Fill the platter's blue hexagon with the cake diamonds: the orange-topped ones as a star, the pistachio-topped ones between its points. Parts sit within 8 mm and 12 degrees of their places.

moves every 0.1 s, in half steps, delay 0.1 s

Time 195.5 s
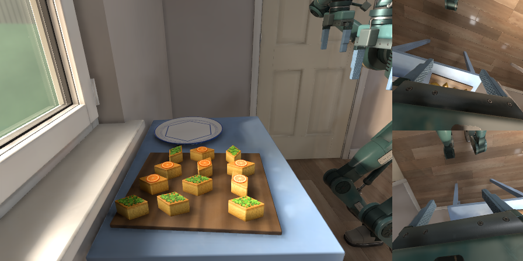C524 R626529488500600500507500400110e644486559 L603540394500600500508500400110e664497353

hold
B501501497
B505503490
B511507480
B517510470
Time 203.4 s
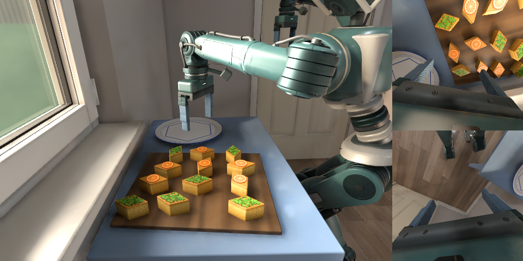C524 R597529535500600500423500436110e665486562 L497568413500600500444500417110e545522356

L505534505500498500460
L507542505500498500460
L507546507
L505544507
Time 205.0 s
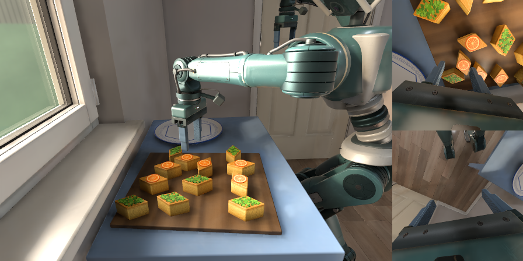C524 R597529535500600500423500436110e665486562 L491583407500600501448501415059e546522356

L498500500
L500500500
L500500500
L495500493
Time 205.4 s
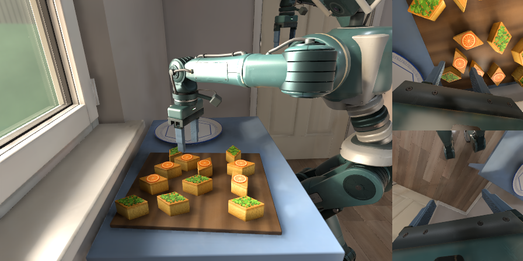C524 R597529535500600500423500436110e665487562 L490583406500600500448500414059e546522356

L487502488498498500500
L491502491
hold
L500500498
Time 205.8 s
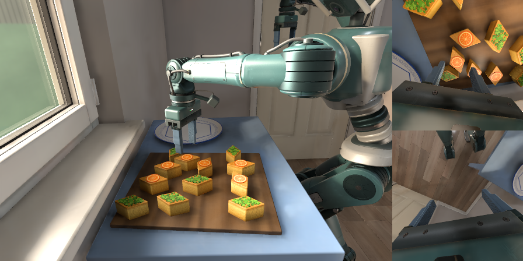C524 R597529535500600500423500436110e665487562 L488583405500600500449500414059e545522356

hold
L500504500500500500497
L500520500
L500536500502498500497
L500546500502498500497
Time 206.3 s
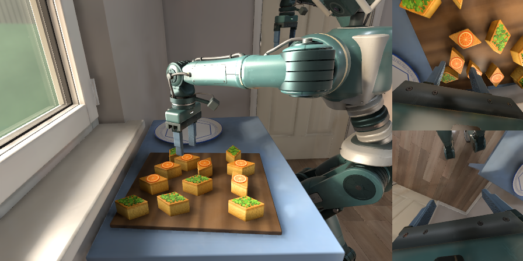C524 R597529535500600500423500436110e665487562 L488586404500600500449500414055e545522356

L500546500500500500497
L500536500500500500497
L500522500500500500497
L500510500500500500497
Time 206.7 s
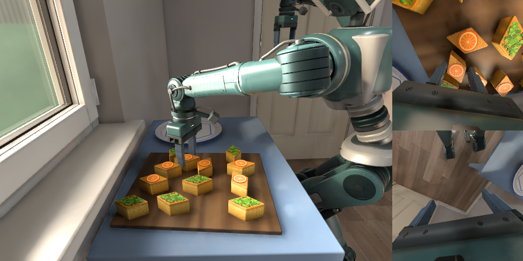C524 R597529535500600500423500436110e665487562 L488595404500600500450500414049e544522357

L500504500500500500497
L500500500500500500497
L500500500500500500497
L500500500500500500497
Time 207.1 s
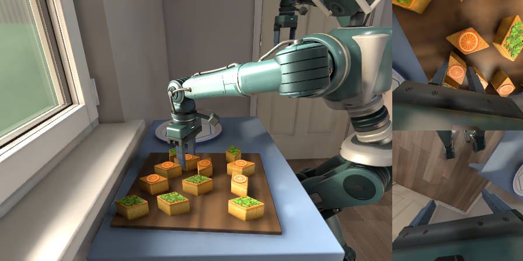C524 R597529535500600500423500436110e665487562 L488595404500600500450500414043e544522357

L500500500500500500497
L500500500500500500497
hold
L500500500500500500497
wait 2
L500500500500500500497
L500496500
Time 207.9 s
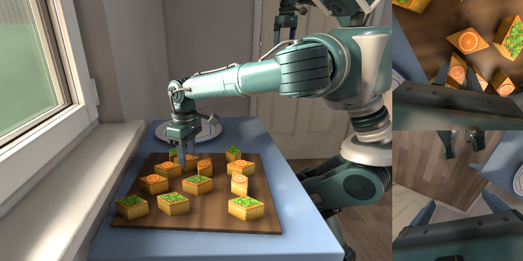C524 R597529535500600500423500436110e665487562 L488595404500600500450500414038e544522357

L500474500
L500452502498500500497
L501440506e504504496
L502442516500500500500
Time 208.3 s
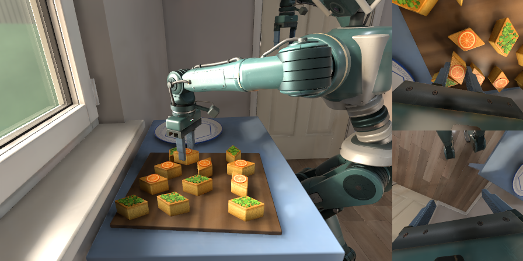C524 R597529535500600500423500436110e665487562 L488588405500600499450499414036e544522357

L506456537
L509474557500500500497
L511488578
L511496592
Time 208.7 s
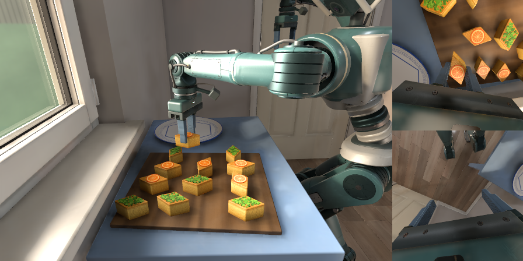C524 R597529535500600500423500436110e665487562 L489580414500600500450500414035e541523358

L513500598
L512502600
L512500600502502500497
L515500598
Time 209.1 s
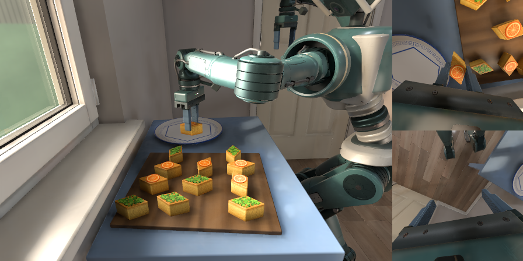C524 R597529535500600500423500436110e665487562 L492580436500600499450499414034e527527368

L515500598
L513500598
L512500600500500500500
L513502598e454524587
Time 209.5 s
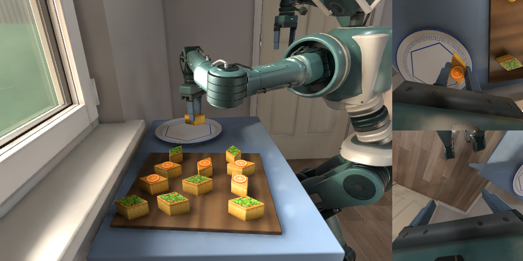C524 R597529535500600500423500436110e665487562 L495580458500600500449500414033e514534383

L512510588e464516580
L509518574
L508522555
L506518535
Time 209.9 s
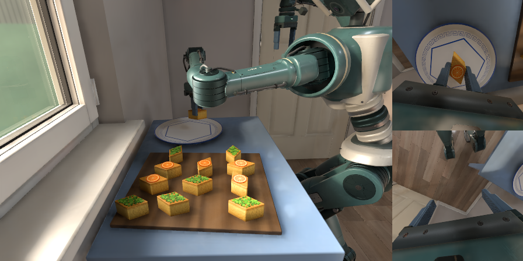C524 R597529535500600500423500436110e665487562 L497583476500600499449499414033e505539401

L502510516
hold
hold
hold
hold
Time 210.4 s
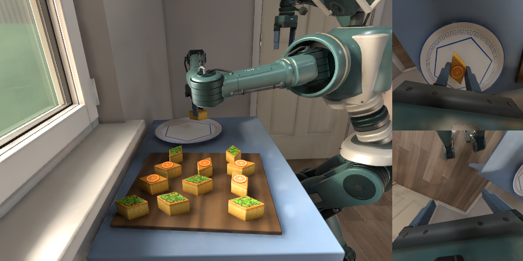C524 R597529535500600500423500436110e665486562 L498585479500600500449500414033e504540406

L500524498
L498546496500502498500
L498550498
L500542500
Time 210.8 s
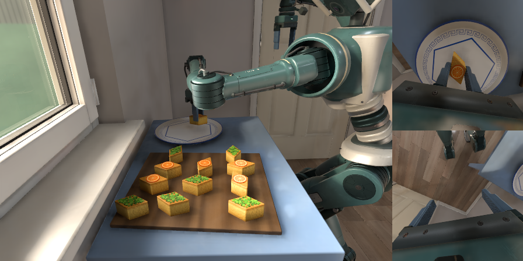C524 R597529535500600500423500436110e665486562 L497591479500600500448500414033e505541405

L500528500
L500518500
hold
L500502500
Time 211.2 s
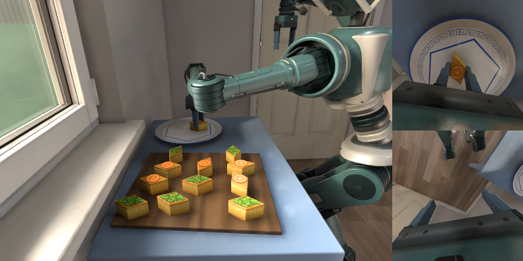C524 R597529535500600500423500436110e665486562 L498597479500600500448500414033e505543404

L500502500
hold
L500502500500500500513
hold
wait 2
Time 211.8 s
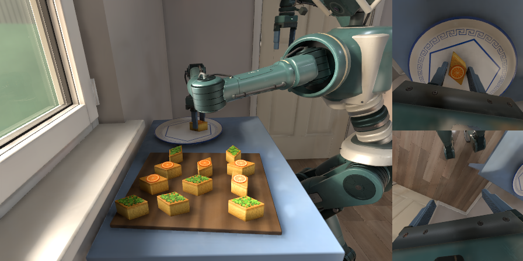C524 R597529535500600500423500436110e665487562 L498597479500600500448500414046e505543404

L500496500
L500472500
L500446498
L501442492502502502500
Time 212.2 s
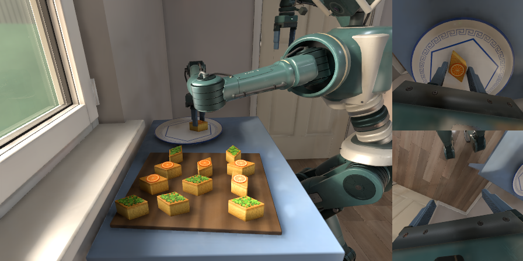C524 R597529535500600500423500436110e665486562 L498593479500600500448500415046e505543404

L500452482500506502508
L501468460500514500500
L501482436500522500500
L504494412500530500500
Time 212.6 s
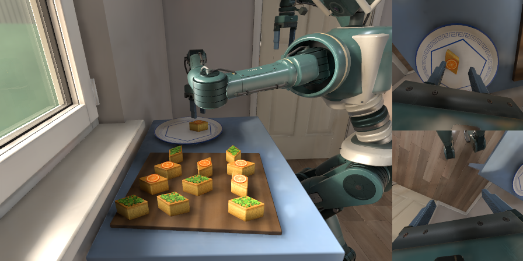C524 R597529535500600500423500436110e665486562 L498584472499600501442500419054e506539400

L504498398500534500500
L505500390498538500500
L505502388498538500500
L503502390500538500500
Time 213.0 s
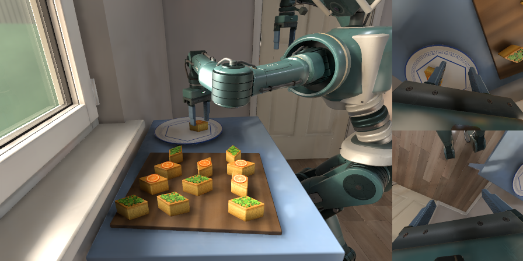C524 R597529535500600500423500436110e665487562 L499583450499600500422500437054e516533379

L503500390500538500500e585462423
L505500390498538500500e589470432
L505500390498538500500e592476440
L505500390498538500500
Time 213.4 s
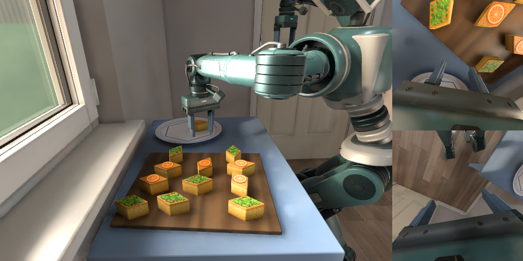C524 R597529535500600500423500436110e665486562 L500583425500600501408500462054e535524362

L503500392500538500500
L501500402500534500500
L504500416498530500500
L503500438498522500500
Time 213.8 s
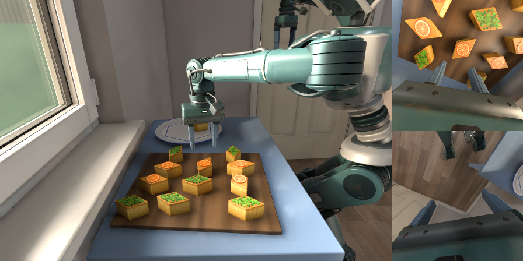C524 R597529535500600500423500436110e665486562 L501583403500600501401500487054e555519353

L501500460498514500500
L500500480
L499500494500502500500
hold
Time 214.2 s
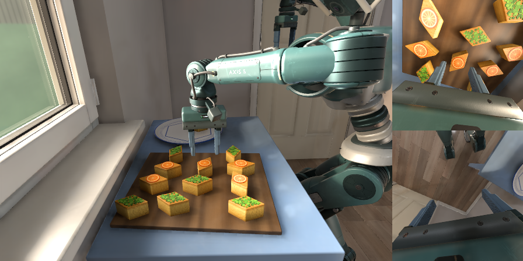C524 R597529535500600500423500436110e665486562 L501583395500600500400500496054e561518351

hold
L498518502498498502500
L498536502
L498544500e490512501
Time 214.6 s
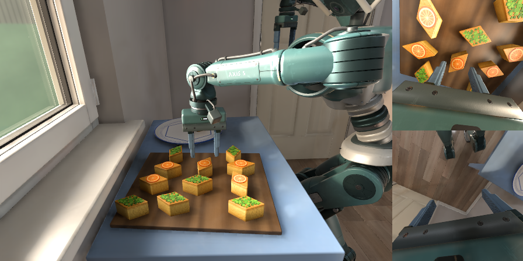C524 R597529535500600500423500436110e665486562 L501586395499600500400499496054e561518351

L500544500500498500497
L500536500
L500524500500500500497
L500512500500500500497
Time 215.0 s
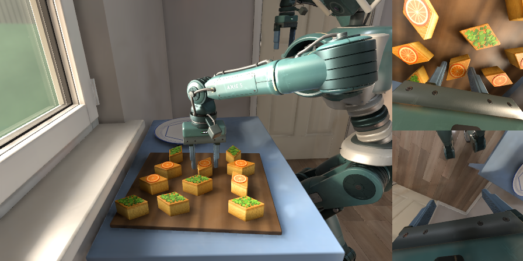C524 R597529535500600500423500436110e665486562 L501595395500600500400500495050e559520352

L500502500500500500497
L500500500500500500497
L500500500500500500497
L500500500500500500497
